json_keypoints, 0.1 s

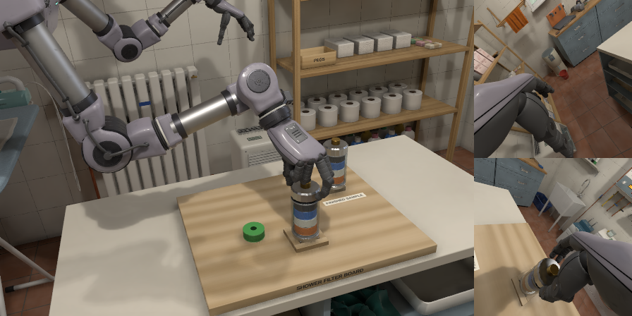R 504 -354 156, -1 0 -100, 52 -85 -1, 59, tips 14 10 124, 24 84 126, 5 83 126, -12 43 56, -28 40 51. L 592 425 295, 0 0 -100, -100 0 0, 96, tips 15 12 123, 26 -105 124, 5 -106 125, -16 -106 122, -40 -102 103. Base. Camera 212 -986 593, 21 86 -47, 96 -28 -8
{"right": {"points": [504.9, -354.2, 276.5, 483.4, -320.4, 156.7, 524.4, -387.6, 156.3], "thumb": [14.3, 9.9, 124.4], "index": [23.9, 84.0, 125.6], "middle": [5.0, 83.4, 125.7], "ring": [-11.7, 42.5, 55.9], "little": [-27.8, 40.2, 51.2]}, "left": {"points": [592.4, 424.9, 415.0, 534.2, 424.8, 295.1, 650.2, 424.8, 294.9], "thumb": [15.0, 12.0, 123.1], "index": [25.9, -105.4, 124.4], "middle": [5.0, -106.2, 125.3], "ring": [-16.1, -106.3, 121.7], "little": [-39.7, -102.0, 103.2]}, "base": [0.0, 0.0, 0.000]}

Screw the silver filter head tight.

{"right": {"points": [504.0, -354.0, 276.5, 470.2, -333.6, 156.5, 537.9, -374.5, 156.5], "thumb": [14.2, 9.9, 124.4], "index": [23.7, 83.8, 125.6], "middle": [5.0, 83.6, 125.6], "ring": [-11.7, 41.5, 59.9], "little": [-27.8, 39.2, 54.2]}, "left": {"points": [592.5, 424.7, 415.0, 534.4, 424.6, 295.1, 650.4, 424.6, 295.0]}, "base": [-0.2, 0.0, 0.000]}
